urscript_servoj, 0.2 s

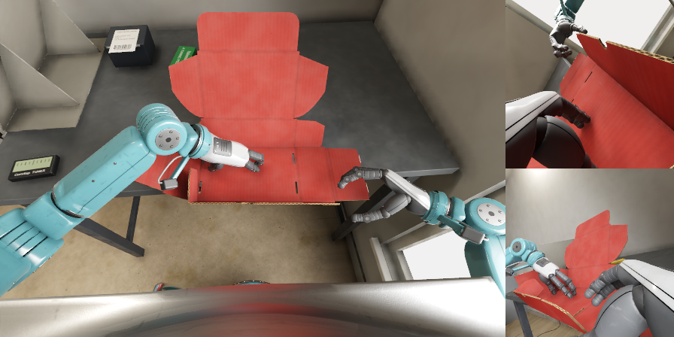R joints -16 23 18 107 108 -73 -26, 314 -215 902, -13 90 -41, 92 26 29, 56, tips 15 11 125, 21 83 126, 4 81 125. L joints 38 26 -50 107 54 -67 -42, 424 29 864, 25 -3 -97, 2 100 -3, 96, tips 14 10 123, 19 -100 126, 4 -102 126. Torso joints 328. Base. Camera 126 -2 1367, 51 -2 -86, -4 -100 0
servoj([-0.2862, 0.3942, 0.3185, 1.8631, 1.8848, -1.2711, -0.4507]) # right
rq_move(105) # right
set_thumb([0.015, 0.011, 0.125]) # right
set_index([0.021, 0.083, 0.126]) # right
set_middle([0.004, 0.081, 0.125]) # right
servoj([0.6564, 0.4501, -0.8715, 1.8730, 0.9510, -1.1741, -0.7252]) # left
rq_move(0) # left
set_thumb([0.014, 0.010, 0.123]) # left
set_index([0.019, -0.100, 0.126]) # left
set_middle([0.004, -0.102, 0.126]) # left
set_torso([0.328])
set_base([0.000, 0.000, 0.0000])

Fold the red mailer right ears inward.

servoj([-0.3988, 0.3176, 0.3659, 1.8443, 1.9448, -1.2735, -0.4948]) # right
rq_move(132) # right
set_thumb([0.015, 0.018, 0.125]) # right
set_index([0.021, 0.077, 0.126]) # right
set_middle([0.004, 0.076, 0.125]) # right
servoj([0.6502, 0.4432, -0.8854, 1.8386, 0.9378, -1.1678, -0.7382]) # left
rq_move(5) # left
set_thumb([0.015, 0.008, 0.124]) # left
set_index([0.021, -0.102, 0.126]) # left
